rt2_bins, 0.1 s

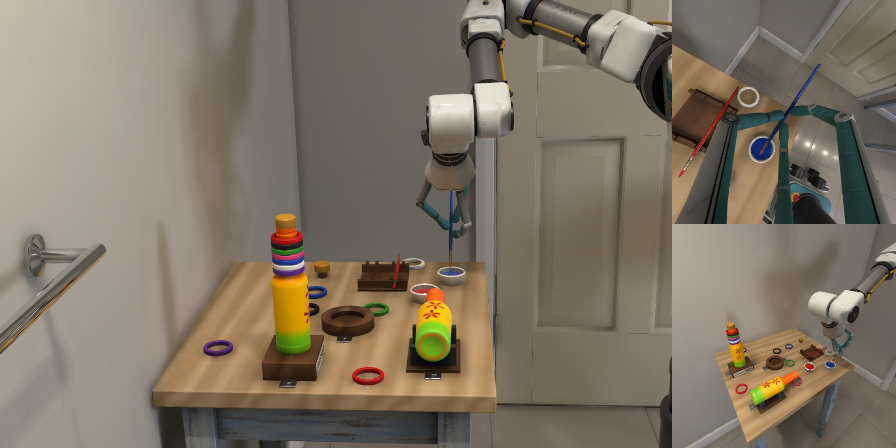R 434 -274 91, 3 -58 -81, -100 -5 -1, 15, tips 0 -6 199, 16 9 199, -15 9 200. Camera 337 1419 636, 17 -94 -30, -98 -17 -5

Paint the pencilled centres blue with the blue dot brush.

0 128 128 128 127 128 128 255 128 128 128 128 128 128 128 128 128
